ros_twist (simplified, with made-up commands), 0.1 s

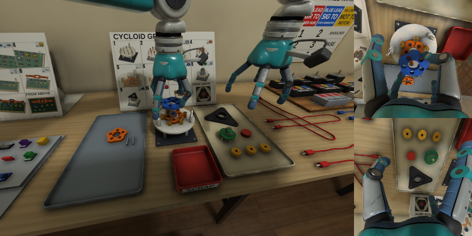R 419 -275 137, 0 1 -100, 66 75 1, 115, tips 0 -64 124, 96 0 108, 0 65 124, -94 0 111. L 456 -50 113, 0 0 -100, -59 -81 0, 52, tips 0 32 122, 75 0 122, 0 -33 122, -76 0 122. Base. Head -10 38. Camera 162 -15 285, 77 -14 -62, -18 -98 0

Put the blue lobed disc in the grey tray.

right_twist: {linear: {x: 0.000, y: 0.005, z: 0.007}, angular: {x: 0.00, y: 0.01, z: 0.70}}
right_gripper: {position: 0.100}
right_thumb: {thumb_x: 0.000, thumb_y: 0.037, thumb_z: -0.009}
right_index: {index_x: 0.000, index_y: 0.000, index_z: 0.000}
right_middle: {middle_x: 0.000, middle_y: -0.063, middle_z: -0.005}
right_ring: {ring_x: 0.000, ring_y: 0.000, ring_z: 0.000}
left_twist: {linear: {x: -0.052, y: 0.171, z: 0.011}, angular: {x: 0.00, y: 0.00, z: 0.84}}
left_gripper: {position: 0.037}
left_thumb: {thumb_x: 0.000, thumb_y: 0.000, thumb_z: 0.000}
left_index: {index_x: 0.000, index_y: 0.000, index_z: 0.000}
left_middle: {middle_x: 0.000, middle_y: 0.000, middle_z: 0.000}
left_ring: {ring_x: 0.000, ring_y: 0.000, ring_z: 0.000}
cmd_vel: {linear: {x: 0.000, y: 0.000}, angular: {z: 0.00}}
head: {pan: 0.00, tilt: 0.00}
